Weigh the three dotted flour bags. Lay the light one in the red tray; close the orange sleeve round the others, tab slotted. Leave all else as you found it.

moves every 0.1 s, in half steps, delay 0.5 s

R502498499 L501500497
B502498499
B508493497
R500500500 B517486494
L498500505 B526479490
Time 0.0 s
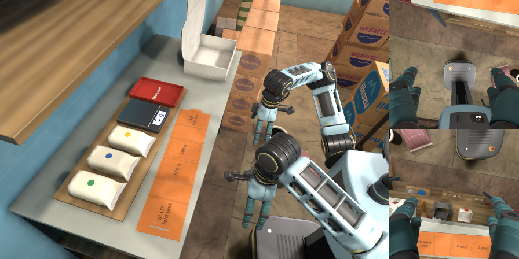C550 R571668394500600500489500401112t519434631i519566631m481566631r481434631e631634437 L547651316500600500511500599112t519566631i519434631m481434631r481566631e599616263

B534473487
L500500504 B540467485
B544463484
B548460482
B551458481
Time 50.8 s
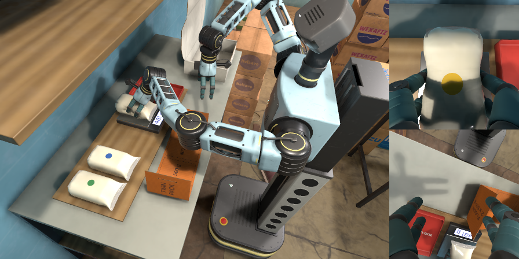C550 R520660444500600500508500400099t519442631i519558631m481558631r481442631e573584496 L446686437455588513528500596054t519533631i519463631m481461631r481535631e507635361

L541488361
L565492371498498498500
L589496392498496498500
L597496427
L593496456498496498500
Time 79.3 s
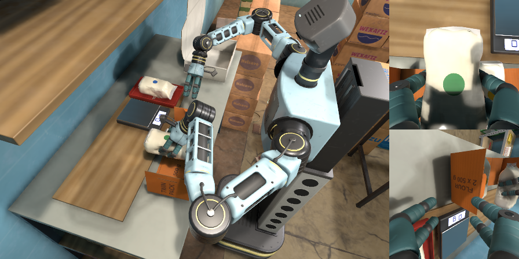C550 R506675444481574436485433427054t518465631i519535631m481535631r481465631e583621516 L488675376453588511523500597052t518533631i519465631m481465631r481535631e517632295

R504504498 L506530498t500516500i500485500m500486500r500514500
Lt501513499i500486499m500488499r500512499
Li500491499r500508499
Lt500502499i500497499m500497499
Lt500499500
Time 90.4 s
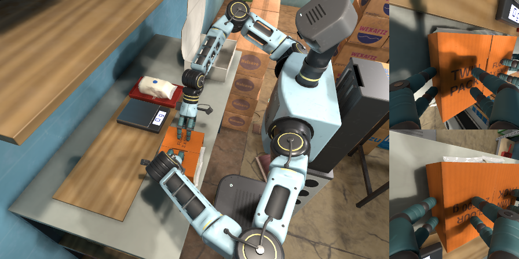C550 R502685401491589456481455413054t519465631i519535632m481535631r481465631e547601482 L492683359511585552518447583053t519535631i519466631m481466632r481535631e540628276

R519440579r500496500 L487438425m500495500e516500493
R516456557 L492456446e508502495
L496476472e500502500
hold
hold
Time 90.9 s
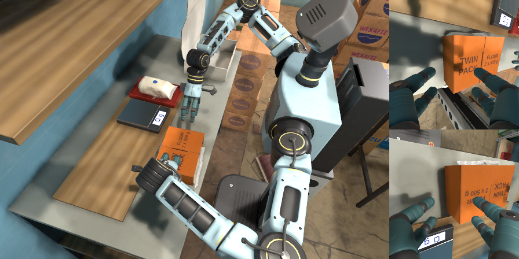C550 R505671416490589456481455413061t519461631i519539631m481539631r481461631e558597494 L489670344511584552517446583061t519539631i519462631m481462631r481539631e547624273

hold
hold
hold
hold
R502500504
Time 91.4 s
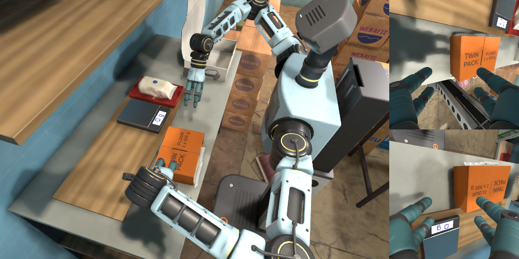C550 R507663426490589456481455413069t519458631i519542631m481543631r481457631e567597501 L487662334511584552517446583069t519543631i519457631m481457631r481542631e549624272

hold
hold
hold
hold
hold
hold
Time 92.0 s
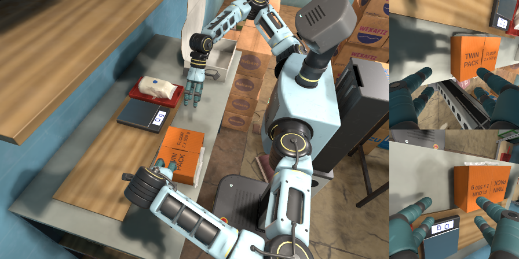C550 R507663426491589456481455413069t519458631i519543631m481543631r481457631e567597501 L487662334511585552517447583069t519543631i519457631m481457631r481542631e549624272

hold
hold
hold
hold
hold
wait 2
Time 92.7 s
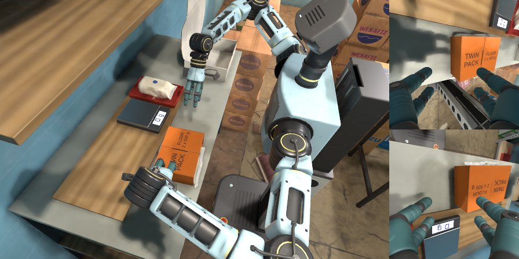C550 R507663426491589456481455413069t519458631i519543631m481543631r481457631e567597501 L487662334511585552517447583069t519543631i519457631m481457631r481542631e549624272

hold
hold
hold
hold
hold
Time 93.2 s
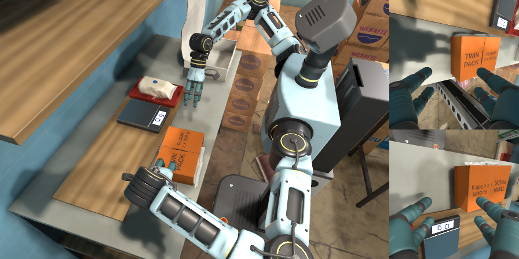C550 R507663426491589456481455413069t519458631i519543631m481543631r481457631e567597501 L487662334511585552517447583069t519543631i519457631m481457631r481542631e549624272

hold
hold
hold
hold
hold
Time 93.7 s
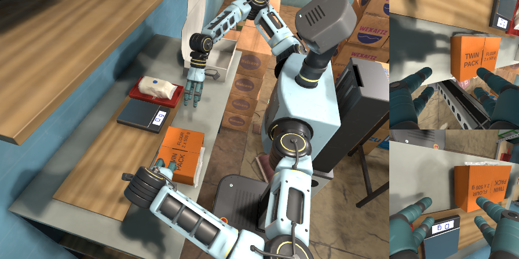C550 R507663426491589456481455413069t519458631i519543631m481543631r481457631e567597501 L487662334511585552517447583069t519543631i519457631m481457631r481542631e549624272

hold
hold
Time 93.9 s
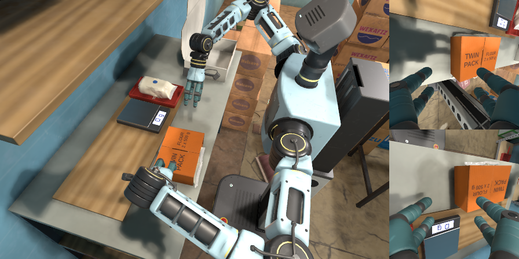C550 R507663426491589456481455413069t519458631i519543631m481543631r481457631e567597501 L487662334511585552517447583069t519543631i519457631m481457631r481542631e549624272

hold
hold
hold
hold
hold
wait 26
done
